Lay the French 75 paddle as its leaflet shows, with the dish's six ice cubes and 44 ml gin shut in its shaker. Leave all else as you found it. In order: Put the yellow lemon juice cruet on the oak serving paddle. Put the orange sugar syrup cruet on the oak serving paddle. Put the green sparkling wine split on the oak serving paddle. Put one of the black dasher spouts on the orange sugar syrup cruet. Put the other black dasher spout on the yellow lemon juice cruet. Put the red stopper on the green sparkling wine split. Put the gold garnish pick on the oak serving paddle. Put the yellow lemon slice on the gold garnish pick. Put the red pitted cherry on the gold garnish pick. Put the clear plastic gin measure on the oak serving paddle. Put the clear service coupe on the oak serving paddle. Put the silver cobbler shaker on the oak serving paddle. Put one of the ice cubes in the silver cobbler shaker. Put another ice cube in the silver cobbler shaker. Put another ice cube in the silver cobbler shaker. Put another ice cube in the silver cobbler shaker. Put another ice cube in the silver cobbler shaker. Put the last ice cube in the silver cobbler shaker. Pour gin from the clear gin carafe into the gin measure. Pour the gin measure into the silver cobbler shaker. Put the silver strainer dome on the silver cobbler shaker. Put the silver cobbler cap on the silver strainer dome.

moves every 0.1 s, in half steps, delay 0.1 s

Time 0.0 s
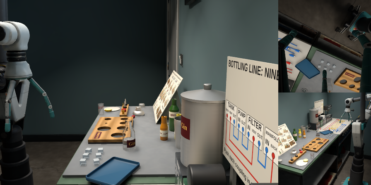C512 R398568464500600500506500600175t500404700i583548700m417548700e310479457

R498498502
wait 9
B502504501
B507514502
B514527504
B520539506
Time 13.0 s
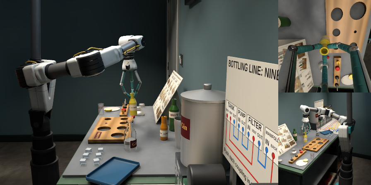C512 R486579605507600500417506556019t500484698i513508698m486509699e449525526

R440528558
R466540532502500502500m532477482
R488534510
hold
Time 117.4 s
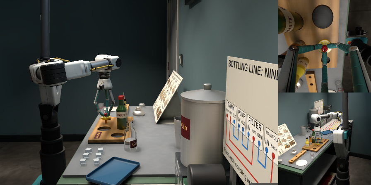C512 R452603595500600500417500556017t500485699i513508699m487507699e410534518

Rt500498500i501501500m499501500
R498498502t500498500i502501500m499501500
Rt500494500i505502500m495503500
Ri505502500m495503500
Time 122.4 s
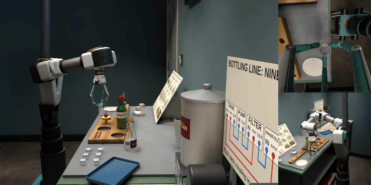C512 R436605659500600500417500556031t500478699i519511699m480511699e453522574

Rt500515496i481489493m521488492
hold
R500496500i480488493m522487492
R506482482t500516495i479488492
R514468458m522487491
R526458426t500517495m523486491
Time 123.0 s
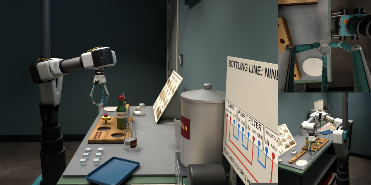C512 R437604658500600500417500556031t500478699i519511699m481511699e452522570

R535458404i478487492
R539458390500500502500i478487491
R541460386i477487491m524486490
R541460386500500502500
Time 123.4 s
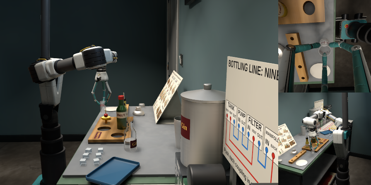C512 R443597640499600501417499556031t500478698i519511699m481511699e441522549

R541464388t500518495i476486491m525485490
R537480400t500519494i476486490m526485489e429510416
R531500416i475485490m526484489
R520526444m527484489
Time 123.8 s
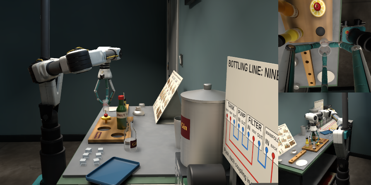C512 R451592621499600501417498556031t500478698i519511699m481511699e428524533

R510540472500500500500t500520494i474485490
R504534492i474485489m527484488
hold
R498504502498500500500
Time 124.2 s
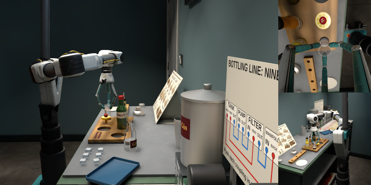C512 R453598615498600502417498555031t500478698i519511699m481511699e426528530

hold
hold
hold
R498500502
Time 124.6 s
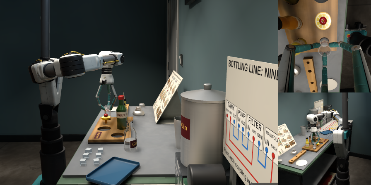C512 R453598615498600501417498555031t500478698i519511699m481511699e426528531

R498504502
R498510502
R496510502
R496510502
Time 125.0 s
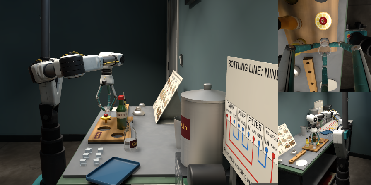C512 R453600615498600501417498555031t500478698i519511699m481511699e426528531

R498510502
R498510502
R498510502
R498510504
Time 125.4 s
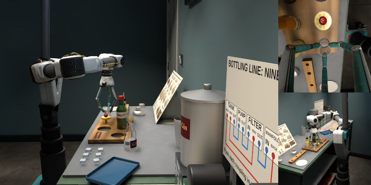C512 R453602615498600501417498556031t500478698i519511699m481511699e427529530

R498510504
hold
R498502502
hold
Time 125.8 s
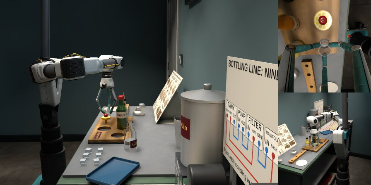C512 R453604615498600501417498556031t500478698i519511699m481511699e427530531

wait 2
Rt500510497i486492495m514491495
Rt500501500i500500501m500500501
Rt500499500i501500500m499500500
Rt500499500i501501500m499501500
Rt500498499i501501499m499501499
Rt500498500i502501500m498501500
Rt500492500i507504500m494504500
Rt500493501m494503500
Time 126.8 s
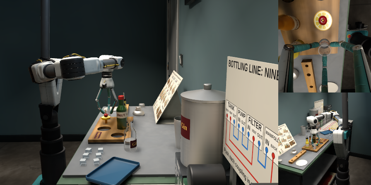C512 R453604615498600501417498556041t500473699i523513699m476514699e427530530

hold
hold
R498484502
R498462502
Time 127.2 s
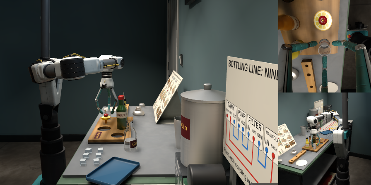C512 R453603615498600501417498555051t500468699i528516699m472516699e427530531

R498436502
R498418502
R498410502e488462500
R498408502e490460502
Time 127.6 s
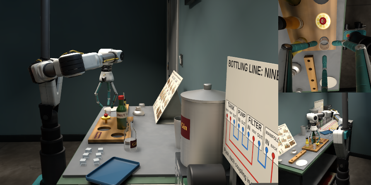C512 R453591615498600501417498555051t500468699i528516699m472516699e426525531

R498416502e490464500
R498430504
R498452502
R498474502
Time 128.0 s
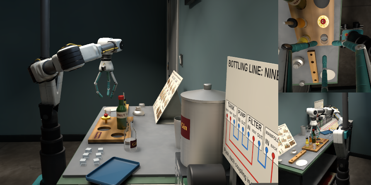C512 R453578615498600501417498555051t500468699i528516699m472516699e425519532

hold
R498496504
hold
hold
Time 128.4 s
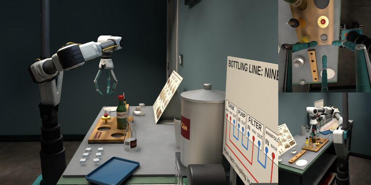C512 R453577615498600501417498555051t500468699i528516699m472516699e425518532

B500498500
B500490500
B500479500
B500468500
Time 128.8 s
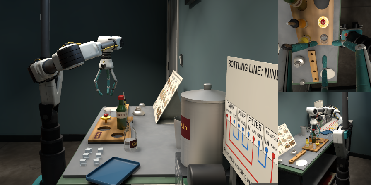C512 R453577613498600500417498555051t500468699i528516699m472516699e425519528

B500459500
B500451500
B500444500
B501440500
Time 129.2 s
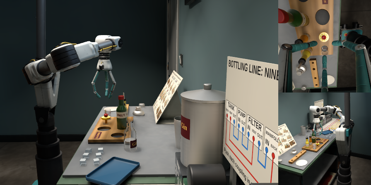C512 R452577591498600501417498556051t500468699i528516699m472516699e424519507

R498498498 B501437500
B500435500
B500435500
B500438500
